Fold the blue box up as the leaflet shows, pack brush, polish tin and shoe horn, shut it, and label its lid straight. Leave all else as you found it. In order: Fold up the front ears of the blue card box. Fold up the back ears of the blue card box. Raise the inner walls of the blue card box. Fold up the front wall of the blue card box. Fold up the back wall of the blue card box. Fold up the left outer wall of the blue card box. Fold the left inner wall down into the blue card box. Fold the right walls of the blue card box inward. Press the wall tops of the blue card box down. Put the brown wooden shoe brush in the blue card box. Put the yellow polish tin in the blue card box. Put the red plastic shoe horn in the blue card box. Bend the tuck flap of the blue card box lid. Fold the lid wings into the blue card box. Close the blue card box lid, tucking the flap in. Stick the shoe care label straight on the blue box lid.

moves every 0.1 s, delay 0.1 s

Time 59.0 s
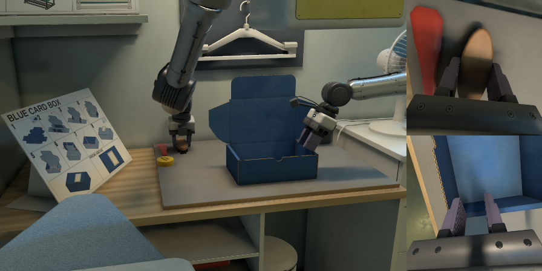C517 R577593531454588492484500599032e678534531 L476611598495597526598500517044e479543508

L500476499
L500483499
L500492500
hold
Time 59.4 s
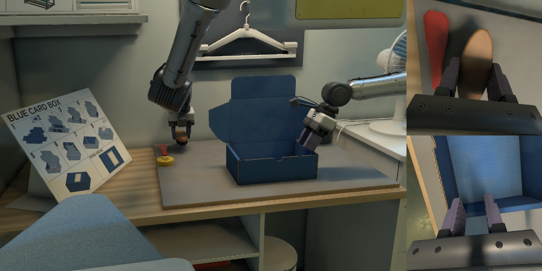C517 R577593531453588492484500599032e678534531 L476603598495597526598500517044e476543506

hold
L500497491500501500500
L501494479500502500500
L500491462500503500500e481508461
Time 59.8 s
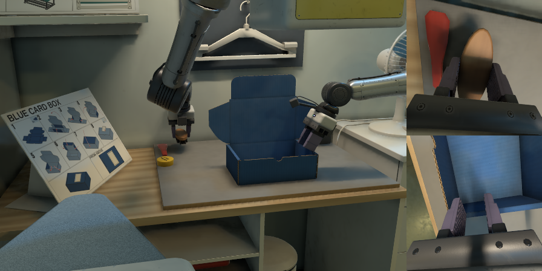C517 R577593531454588492484500599032e678534531 L476602597495597526599500517044e475543504

L500488449500504500500
L500486439500505500500
L501484436500505500500
L502484435500507501500
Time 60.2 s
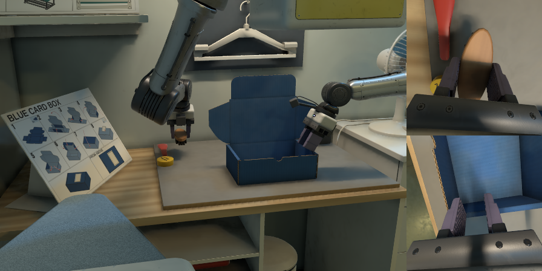C517 R577593531453588492484500599032e678534531 L477597578496596526599500512044e467546485

L505485436501510501500
L511486436501517501500
L517487438501523502500
L523489440502529503500
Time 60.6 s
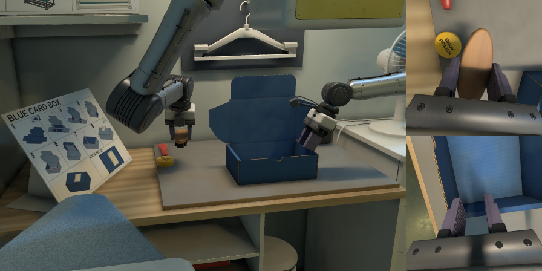C517 R577593531453588492484500599032e678534531 L480590551499596528600502497044e458543459

L528490443502532503500
L536492455501532502500
L544494471501531502500
L554498491502530502500
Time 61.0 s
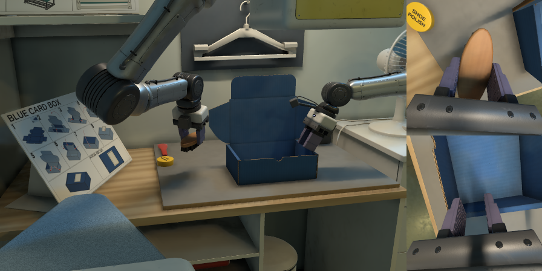C517 R577593531454588493484500599032e678534531 L492586529507595529589507455044e450533444

L561499504502529502500
L566500513502527502500
L566500514502527503500
L567500514502527502500
